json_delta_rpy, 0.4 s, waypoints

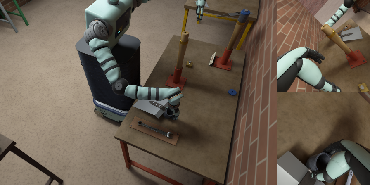R 569 -295 703, -53 16 -83, 80 -24 -55, 43, tips 14 12 104, 19 67 105, 3 68 105. L 539 199 1067, 1 0 -100, -34 94 0, 75, tips 13 5 105, 18 -83 105, 3 -83 106. Base. Camera 680 -907 1657, -28 56 -78, 91 42 -3

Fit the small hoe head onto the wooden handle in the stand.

{"right": {"position": {"x": 1.4, "y": -1.0, "z": 51.8}, "rotation": {"roll": 0.2, "pitch": 0.5, "yaw": 0.1}, "grip": 0.35, "thumb": {"thumb_x": 2.1, "thumb_y": 40.7, "thumb_z": -15.1}, "index": {"index_x": -1.9, "index_y": -27.8, "index_z": -8.0}, "middle": {"middle_x": 0.0, "middle_y": -15.9, "middle_z": -3.8}}, "left": {"position": {"x": 0.3, "y": -0.8, "z": 0.1}, "thumb": {"thumb_x": 0.1, "thumb_y": 0.0, "thumb_z": 0.0}, "middle": {"middle_x": 0.0, "middle_y": -0.2, "middle_z": 0.0}}, "base": {"forward": 0.0, "left": -0.2, "turn_left": 0.0}}
